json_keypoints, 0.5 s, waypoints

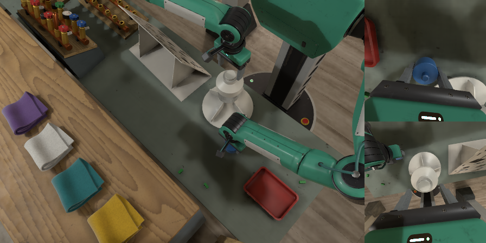R 351 -52 307, 0 0 -100, -1 -100 0, 74. L 472 90 44, -1 0 -100, 0 -100 0, 58. Camera 757 266 1076, -19 -35 -92, -72 68 -11
{"right": {"points": [351.3, -52.4, 427.0, 351.2, -5.4, 307.0, 350.3, -99.4, 307.0]}, "left": {"points": [472.3, 89.7, 164.0, 471.8, 51.3, 43.8, 471.7, 129.2, 44.2]}}

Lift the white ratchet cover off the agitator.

{"right": {"points": [351.4, -52.1, 426.5, 351.2, -4.8, 306.7, 350.4, -98.8, 306.4]}, "left": {"points": [471.3, 89.7, 146.1, 471.0, 56.1, 26.0, 470.9, 124.0, 26.3]}}
